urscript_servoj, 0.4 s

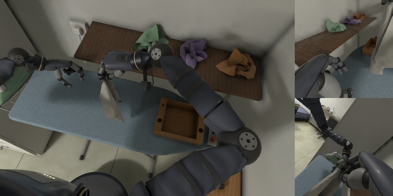R joints 92 51 -89 103 139 -52 -58, 474 -69 1249, -3 38 -93, -6 92 38, 0, tips 18 50 123, 25 57 124, 5 45 123, -10 43 56, -22 42 51. L joints 34 41 -36 98 88 -59 -4, 520 110 1083, -22 -50 -84, -76 62 -17, 42, tips 15 -18 124, 24 -75 125, 6 -75 125, -10 -40 66, -22 -39 59. Torso joints 867. Base. Camera 120 -253 1833, 47 5 -88, 22 -97 7
servoj([1.6123, 0.8909, -1.5554, 1.7952, 2.4256, -0.9043, -1.0131]) # right
rq_move(255) # right
set_thumb([0.018, 0.050, 0.123]) # right
set_index([0.025, 0.057, 0.124]) # right
set_middle([0.005, 0.045, 0.123]) # right
set_ring([-0.010, 0.043, 0.056]) # right
set_little([-0.022, 0.042, 0.051]) # right
servoj([0.5911, 0.7166, -0.6210, 1.7127, 1.5280, -1.0265, -0.0776]) # left
rq_move(144) # left
set_thumb([0.015, -0.018, 0.124]) # left
set_index([0.024, -0.075, 0.125]) # left
set_middle([0.006, -0.075, 0.125]) # left
set_ring([-0.010, -0.040, 0.066]) # left
set_little([-0.022, -0.039, 0.059]) # left
set_torso([0.867])
set_base([0.000, 0.000, 0.0000])

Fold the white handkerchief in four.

servoj([1.5766, 0.8563, -1.5281, 1.7315, 2.4612, -1.0118, -1.1130]) # right
set_thumb([0.021, 0.085, 0.099]) # right
set_index([0.020, 0.039, 0.116]) # right
set_middle([0.004, 0.029, 0.111]) # right
set_ring([-0.011, 0.043, 0.055]) # right
set_little([-0.021, 0.041, 0.051]) # right
servoj([0.6417, 0.6610, -0.6352, 1.6132, 1.5684, -1.0763, -0.0844]) # left
rq_move(143) # left
set_little([-0.021, -0.039, 0.059]) # left
set_base([0.000, 0.000, -0.0002])
